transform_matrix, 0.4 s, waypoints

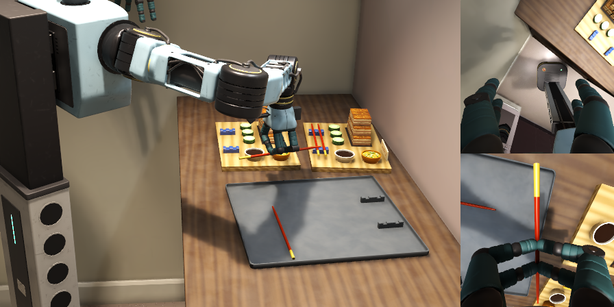R 378 -356 88, 0 -1 -100, 34 94 0, 0, tips 19 -6 108, 19 7 108, -19 7 108, -19 -6 108. L 348 218 336, 0 0 -100, 0 -100 0, 112, tips 19 66 131, 19 -66 131, -19 -66 131, -19 66 131. Base. Camera -677 -1403 789, 59 69 -43, 76 -65 2
right matrix: -0.939 0.345 0.004 0.378 0.345 0.939 -0.006 -0.356 -0.006 -0.004 -1.000 0.088; gripper: 0.000; thumb: 0.019 -0.006 0.108; index: 0.019 0.007 0.108; middle: -0.019 0.007 0.108; ring: -0.019 -0.006 0.108
left matrix: 1.000 0.001 -0.001 0.348 0.001 -1.000 0.001 0.218 -0.001 -0.001 -1.000 0.336; gripper: 0.112; thumb: 0.019 0.066 0.131; index: 0.019 -0.066 0.131; middle: -0.019 -0.066 0.131; ring: -0.019 0.066 0.131
base: 0.000 0.000 0.000

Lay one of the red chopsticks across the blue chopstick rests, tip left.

right matrix: -0.974 -0.228 -0.001 0.408 -0.228 0.974 0.002 -0.245 0.000 0.002 -1.000 0.108; thumb: 0.019 0.001 0.102; index: 0.019 -0.004 0.099; middle: -0.019 -0.004 0.099; ring: -0.019 0.004 0.100
left matrix: 1.000 0.001 -0.001 0.349 0.001 -1.000 -0.001 0.218 -0.001 0.001 -1.000 0.335
